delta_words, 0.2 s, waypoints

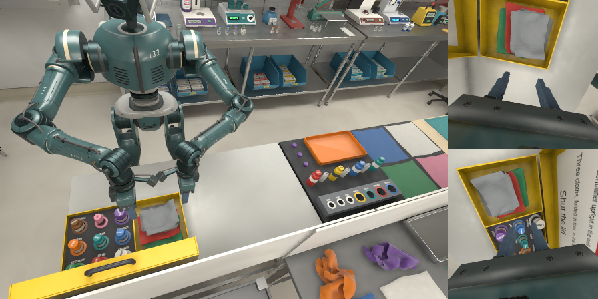R -204 743 316, 9 97 -22, 30 -24 -92, 32. L -53 777 409, -6 99 -12, -25 10 96, 56. Base. Camera 961, 10 77 63, 99 -13 0

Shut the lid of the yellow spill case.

R left 5 up 37 near 18 tipnear 5 tipright 1 close 4 L right 18 up 7 away 27 tipaway 1 tipleft 3 B500500500
